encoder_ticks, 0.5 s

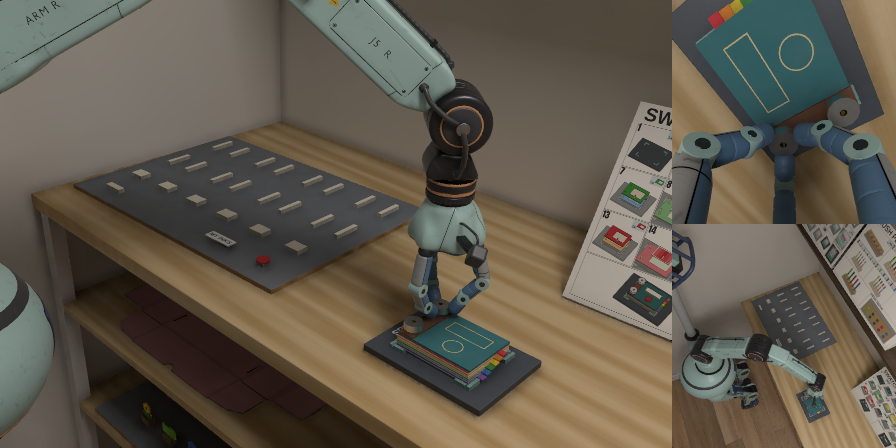R joints 41 47 79 7 47 -164, 432 -393 55, 0 -1 -100, -48 88 -1, 19, tips 0 -18 146, 15 9 145, -15 9 146. Torso joints 272. Base. Camera -264 -878 580, 64 62 -44, 70 -71 2
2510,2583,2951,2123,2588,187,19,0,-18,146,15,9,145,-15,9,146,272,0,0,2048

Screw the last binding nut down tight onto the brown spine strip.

2512,2587,2942,2121,2592,820,4,0,-8,141,3,2,139,-3,0,139,272,0,0,2048
